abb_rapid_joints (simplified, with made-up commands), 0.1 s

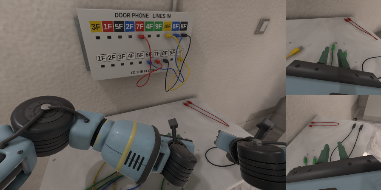R joints 134 56 -111 135 30 -93 -66, 537 -296 852, 75 -34 -56, -46 -88 -9, 28. L joints 128 -3 -112 95 -151 75 107, 583 -114 802, 84 -17 -52, -21 -98 0, 29. Torso joints 284. Base. Head 2 31. Camera 241 3 1208, 86 3 -51, 3 -100 0
T_ROB_R: MoveAbsJ [134.3,56.0,-111.4,134.9,30.5,-92.7,-66.0], v10, fine, tool0;
T_ROB_R: g_MoveTo 28.0;
T_ROB_L: MoveAbsJ [127.7,-2.8,-111.9,95.3,-150.8,75.1,107.0], v10, fine, tool0;
T_ROB_L: g_MoveTo 28.5;
Set_torso [284.2];
Set_base [0.0,0.0,0.0];
Set_head [2.0,30.9];

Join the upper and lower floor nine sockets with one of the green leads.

T_ROB_R: MoveAbsJ [134.3,56.1,-111.4,134.9,30.4,-92.6,-66.0], v10, fine, tool0;
T_ROB_L: MoveAbsJ [126.2,-3.3,-112.5,91.4,-152.5,71.8,106.3], v200, fine, tool0;
Set_base [0.0,0.1,0.0];
